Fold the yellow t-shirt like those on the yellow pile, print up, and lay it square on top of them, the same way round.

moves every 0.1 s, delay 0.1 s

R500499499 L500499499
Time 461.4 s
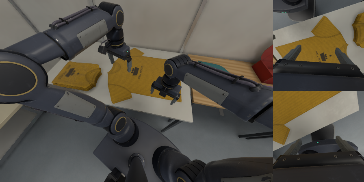C558 R537615310500600500583500443110e569531243 L480592348500600500418500557110e439534282 E534558

B499502505
B496505518
B492510534
B489515549
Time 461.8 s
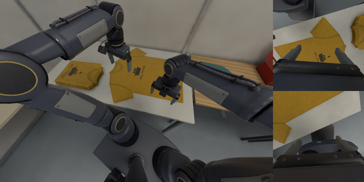C558 R537615310500600500582500443110e569531242 L480592348500600500418500557110e440534283 E534558

B486519559
R499500499 L499500499 B484520565
B484520567
B486518562
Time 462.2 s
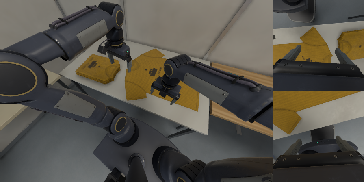C558 R537615310500600500583500444110e571531241 L480592348500600500418500557110e442534283 E534558

B488516553
B491512539
B494508525
hold
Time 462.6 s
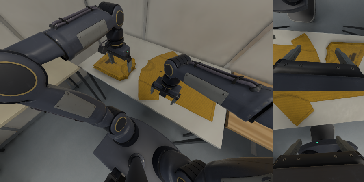C558 R537615310500600500582500443110e570531242 L481592348500600500418500557110e441534282 E534558

hold
hold
hold
hold
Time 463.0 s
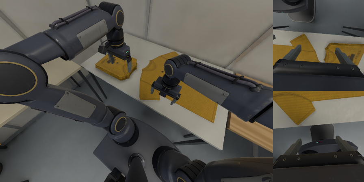C558 R537615310500600500582500443110e569531243 L480592348500600500418500557110e439534282 E534558

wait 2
E494500
E473498
E442496
E415494
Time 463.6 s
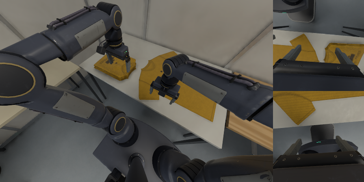C558 R534615311500600500584500446110e569531245 L477592348500600500416500554110e438534280 E532558

E405493
E418494
E448496
hold
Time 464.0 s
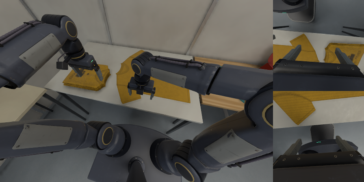C556 R504615318500600500598500480110e560532268 L437592331500600500402500520110e426535254 E511556

hold
hold
hold
hold
hold
